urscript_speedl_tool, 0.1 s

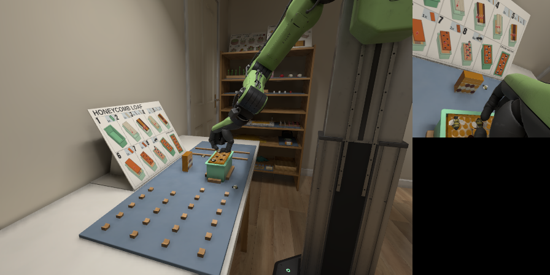R 47 225 667, -6 100 2, -66 -5 75, 5, tips 17 32 106, 18 60 108, 7 44 68, -10 41 61. Base. Camera 330, 0 25 97, 100 1 0

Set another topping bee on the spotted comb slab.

speedl(in_tool([-0.002, -0.001, 0.005, 0.00, 0.00, 0.00]), a=5)
rq_move(248)
set_thumb([0.000, 0.000, 0.000])
set_index([0.000, 0.000, 0.000])
set_middle([0.000, 0.000, 0.000])
set_ring([0.000, 0.000, 0.000])
set_base([0.000, 0.000, 0.00])
